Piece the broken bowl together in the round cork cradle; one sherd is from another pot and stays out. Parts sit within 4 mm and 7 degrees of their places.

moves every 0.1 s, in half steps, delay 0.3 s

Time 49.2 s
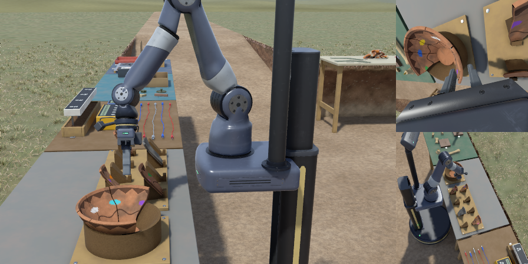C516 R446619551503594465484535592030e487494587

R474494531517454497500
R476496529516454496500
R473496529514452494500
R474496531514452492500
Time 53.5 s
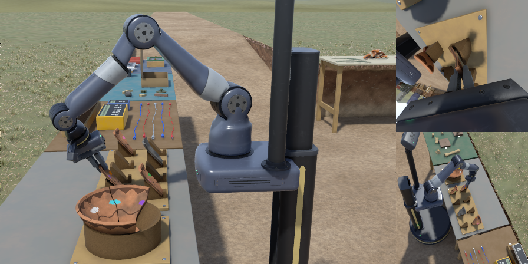C516 R423626582538585537410544493009e458519579

R523452486500550500500
R527460482500550500500
R530468476501550499500
R533472473500550500500
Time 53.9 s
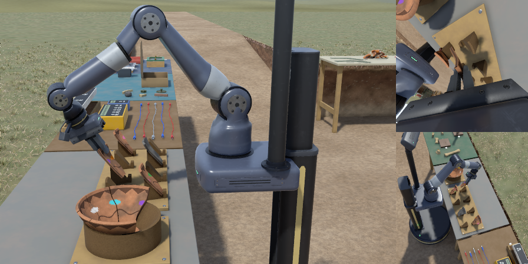C516 R425612580547585525412543518009e462513583

R534476469500550500500
R537482466500550500500
R539486465500550500500
R539488465500550500500
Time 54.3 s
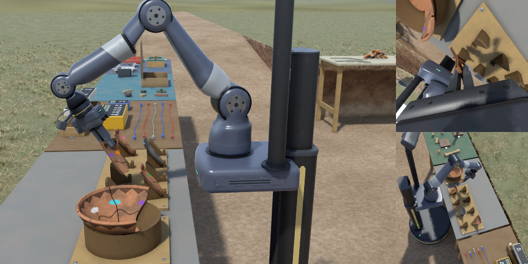C516 R432605575553585506425543550009e467508586

R541492462499550499500
R541494462499550499500
R540496461500550500500
R541498459499550501500
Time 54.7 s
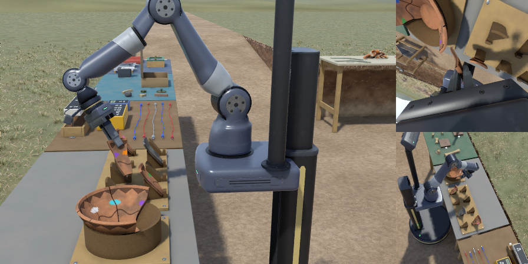C516 R440603567552585486449543574009e473502589

R543500458499550501500
R543502458500550500500
R540506458500548500500
R539510457500548500500
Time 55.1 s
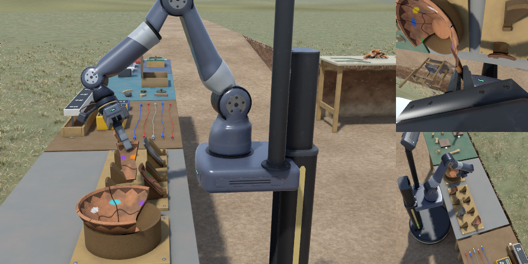C516 R449603557542584467481544588009e482496590

R540514455500550500500
R539518457500550500500
R537524458499550501500
R534530461499550501500
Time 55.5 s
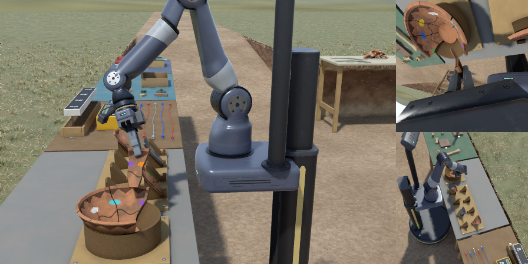C516 R458605548528585454514543589009e492492590

R529536466500548500500
R524542471500546500500
R519548476500542500500
R514550483500534500500
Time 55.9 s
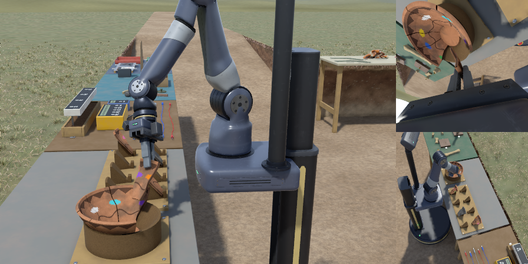C516 R465611538508584447546544577009e499489588

R510544493500522500500
R504532499500510500500
R501516501500504500500
hold
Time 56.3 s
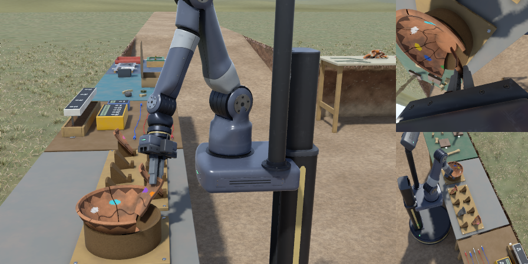C516 R469622533493585447566543561009e496492580

hold
hold
R501500501
R503504503
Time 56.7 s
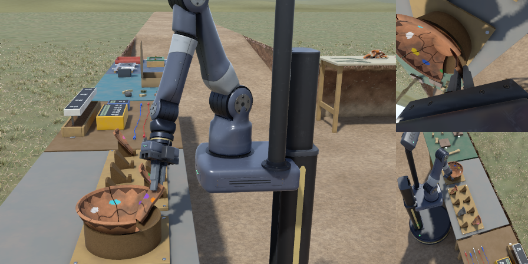C516 R469625533492585448568543559009e492494577

R500508503
R499508501499500501500
R497508500
R499508501
R499508501
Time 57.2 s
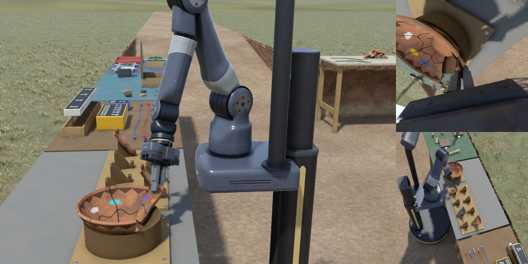C516 R469626533492585447568543559009e491495576

R500508503
R499508504
R499508504
R500506503
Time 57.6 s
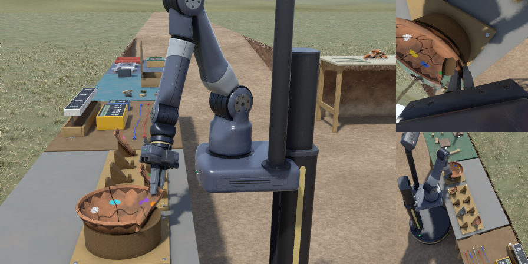C516 R469628533491584447568544559009e489497574

R500506503
R500504503499500499521
hold
R501500501500500500500
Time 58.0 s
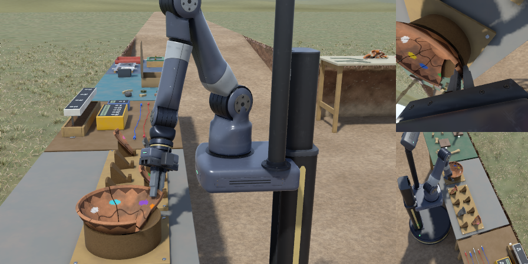C516 R468630533491584447568544559009e486498573

hold
hold
hold
R500498503
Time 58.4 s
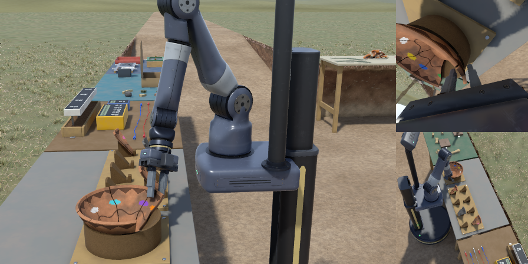C516 R468631533492584447568544558030e485499573

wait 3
R501486507
R501468516
R501446527
R494430537501502499500
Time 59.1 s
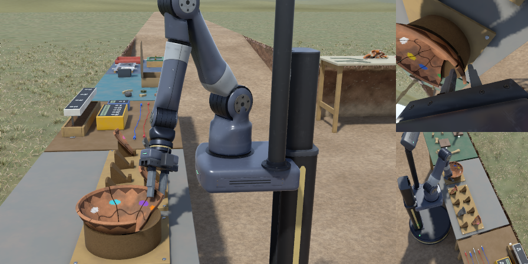C516 R468631534491584447568544559030e485499573

R484430555503504494500
R474438573504506490500
R465450590509508486500
R461460600513510482500
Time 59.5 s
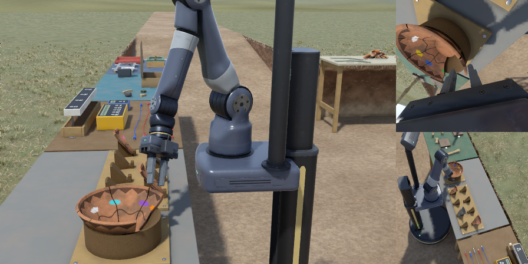C516 R468620539492584447569543558030e496491583

R459470607514510480500
R458474608514510480500
R457478607514512480500
R457484607513512482500
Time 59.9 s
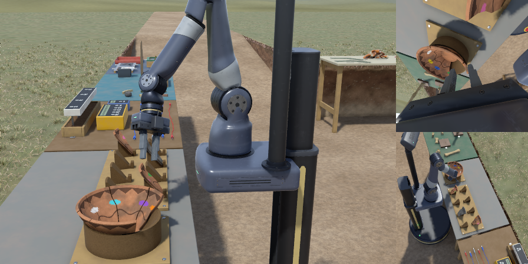C516 R461609557497588453576533556030e507487596

R454488610514512483500
R455490608516510482500
R455492608516510482500
R455496608514512483500
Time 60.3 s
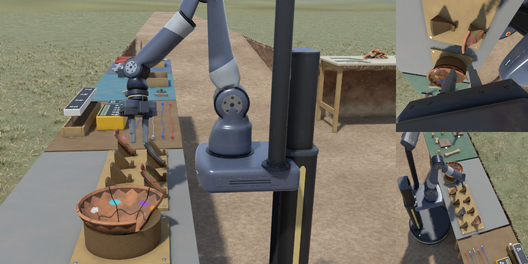C516 R452604581506592462584516552030e504487601

R454498610516512485500
R454500610517510483500
R455504608517510483500
R455506608516512485500
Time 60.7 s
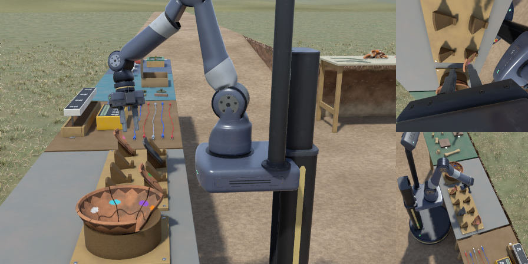C516 R442601605515595471590499545030e494491608

R454508610517512486500
R454510607517510486500
R455514606517510486500
R455518608519512487500
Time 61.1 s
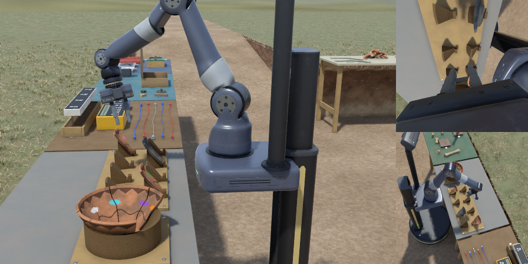C516 R432601629525595481592483535030e482498616

R455524608519512487500
R455528606519510487500
R459536601519510487500
R461546597517508489500
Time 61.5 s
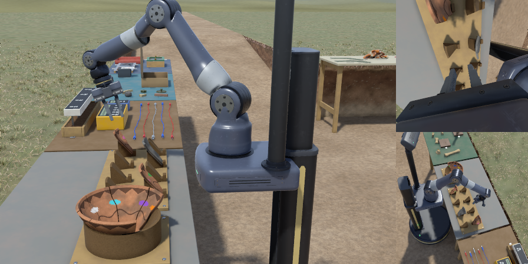C516 R421604656534594493592468521030e467513630

R470554580513506493500
R480560559507504496500
R490554535504500499500
R497542514
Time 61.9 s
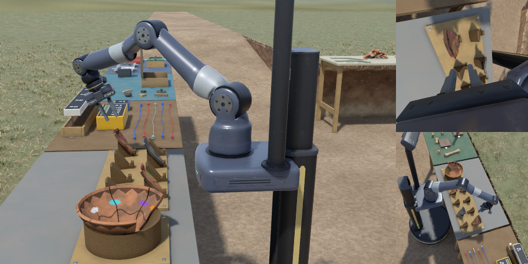C516 R413610676542591501590458511030e458528638

R503522503
R503508500500500500500
hold
hold
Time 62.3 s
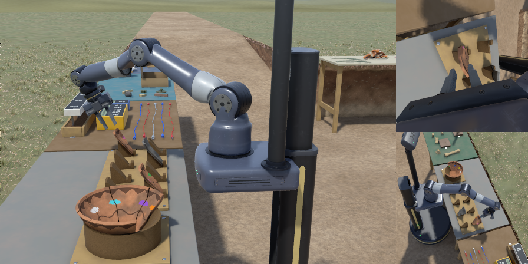C516 R410621685544590503590456507030e453542643

hold
hold
hold
R503498497
hold
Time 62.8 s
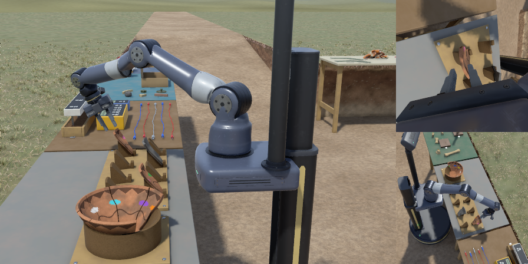C516 R410623685544590503590456507030e453542643

hold
R501498499
hold
R506502500
R514516503
R520526503
R521532502
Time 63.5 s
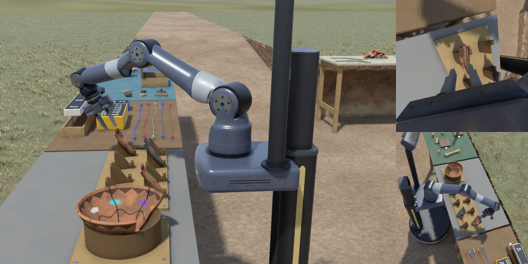C516 R410623685544590503590456507030e453542643

R518528502
R514522500
R510512499
hold
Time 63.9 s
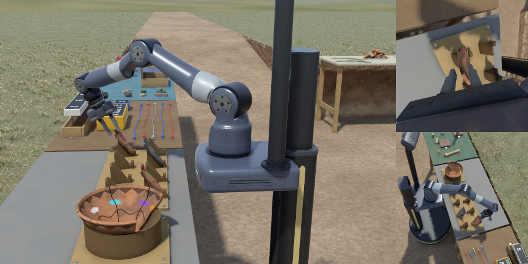C516 R414629686544590503590456507030e454542644

hold
R500498500500500500470
hold
hold
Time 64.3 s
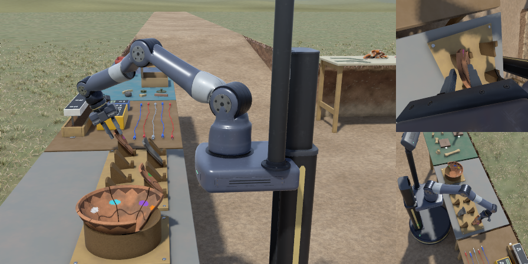C516 R415631686544590503590456507030e454542644

hold
hold
hold
hold
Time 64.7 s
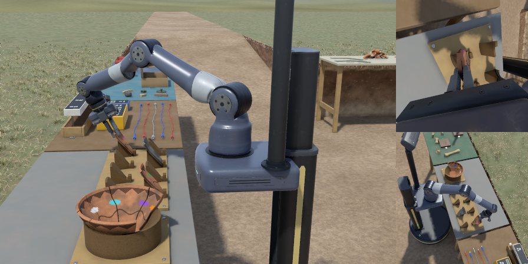C516 R415631686544590503589456507009e454542644

hold
R503484500
R503464497
R504436490500498500500
R506418477500494500500
R513416451500482500500
R522422425500470500500
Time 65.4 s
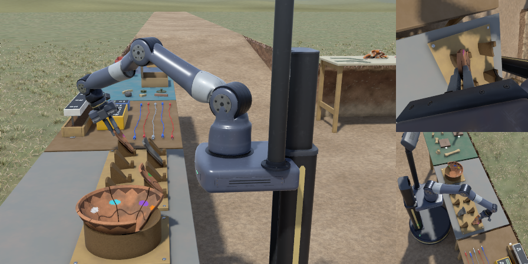C516 R415628686544590503590456507008e455540644

R525438405500460500500
R528456400500454500500
R531470394499452499500
R534478394499452499500
